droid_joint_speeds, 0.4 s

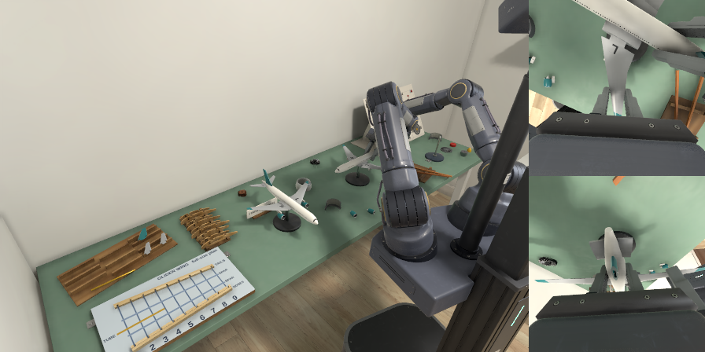R joints 4 55 5 67 14 67 70, 569 -93 104, -15 59 -79, -97 -25 0, 31. L joints -32 56 15 84 -43 62 -76, 453 -87 109, 13 12 -98, 58 -81 -2, 27. Torso joints 511. Base. Camera -486 856 848, 78 -32 -53, -39 -92 -1

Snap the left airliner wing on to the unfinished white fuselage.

[0.00, 0.03, 0.01, -0.06, -0.03, 0.09, -0.06, 1.00, 0.02, 0.02, 0.00, -0.04, 0.00, 0.01, -0.04, 0.84, 0.000, 0.000, 0.000, 0.000]
